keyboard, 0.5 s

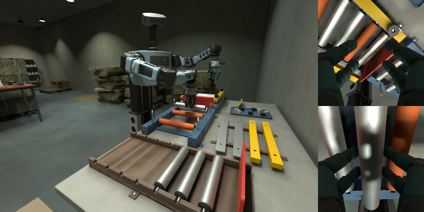R 219 297 998, -1 100 -1, -52 -1 -86, 29, tips 19 -22 130, 19 23 130, -19 23 131, -19 -22 130. L 450 120 1207, 0 100 0, 16 0 -99, 40, tips 19 28 131, 19 -28 131, -19 -28 131, -19 27 131. Base. Camera 379, -1 28 96, 100 3 0

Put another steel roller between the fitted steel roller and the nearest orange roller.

R> f6 w1 x15
